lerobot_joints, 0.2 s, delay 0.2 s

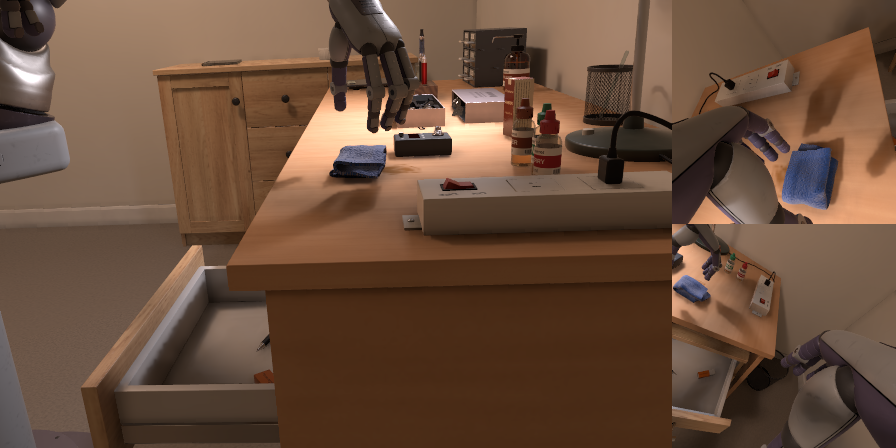R joints -44 37 108 -58 20 55, 477 137 960, 0 0 -100, 80 60 0, 106, tips 16 -12 136, 28 115 137, 6 116 138, -18 116 134. L joints 31 31 88 -7 27 -30, 484 559 833, -18 3 -98, -98 -1 18, 76, tips 16 -5 137, 27 -98 138, 6 -98 138, -16 -98 134. Camera 1140 126 942, -81 48 -32, 52 85 -5
{"right_j1.pos": -44.2, "right_j2.pos": 37.2, "right_j3.pos": 107.9, "right_j4.pos": -57.9, "right_j5.pos": 19.7, "right_j6.pos": 54.6, "right_grip.pos": 100, "right_thumb_x.pos": 16.4, "right_thumb_y.pos": -12.1, "right_thumb_z.pos": 135.7, "right_index_x.pos": 28.4, "right_index_y.pos": 114.7, "right_index_z.pos": 137.3, "right_middle_x.pos": 5.5, "right_middle_y.pos": 115.8, "right_middle_z.pos": 137.9, "right_ring_x.pos": -17.6, "right_ring_y.pos": 115.8, "right_ring_z.pos": 133.9, "left_j1.pos": 30.9, "left_j2.pos": 30.5, "left_j3.pos": 88.4, "left_j4.pos": -7.3, "left_j5.pos": 27.3, "left_j6.pos": -30.2, "left_grip.pos": 72, "left_thumb_x.pos": 16.5, "left_thumb_y.pos": -5.4, "left_thumb_z.pos": 137.0, "left_index_x.pos": 26.7, "left_index_y.pos": -97.6, "left_index_z.pos": 138.1, "left_middle_x.pos": 5.5, "left_middle_y.pos": -98.0, "left_middle_z.pos": 138.0, "left_ring_x.pos": -16.0, "left_ring_y.pos": -98.2, "left_ring_z.pos": 133.7}

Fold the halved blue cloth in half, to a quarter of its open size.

{"right_j1.pos": -44.2, "right_j2.pos": 37.2, "right_j3.pos": 107.9, "right_j4.pos": -58.0, "right_j5.pos": 19.7, "right_j6.pos": 54.7, "right_grip.pos": 100, "right_thumb_x.pos": 16.4, "right_thumb_y.pos": -12.1, "right_thumb_z.pos": 135.7, "right_index_x.pos": 28.4, "right_index_y.pos": 114.7, "right_index_z.pos": 137.3, "right_middle_x.pos": 5.5, "right_middle_y.pos": 115.7, "right_middle_z.pos": 137.9, "right_ring_x.pos": -17.6, "right_ring_y.pos": 115.8, "right_ring_z.pos": 133.9, "left_j1.pos": 28.7, "left_j2.pos": 28.8, "left_j3.pos": 99.3, "left_j4.pos": -41.5, "left_j5.pos": 20.0, "left_j6.pos": 19.4, "left_grip.pos": 83, "left_thumb_x.pos": 16.5, "left_thumb_y.pos": 0.3, "left_thumb_z.pos": 137.0, "left_index_x.pos": 27.6, "left_index_y.pos": -103.2, "left_index_z.pos": 138.1, "left_middle_x.pos": 5.5, "left_middle_y.pos": -103.6, "left_middle_z.pos": 138.0, "left_ring_x.pos": -16.9, "left_ring_y.pos": -103.8, "left_ring_z.pos": 133.7}
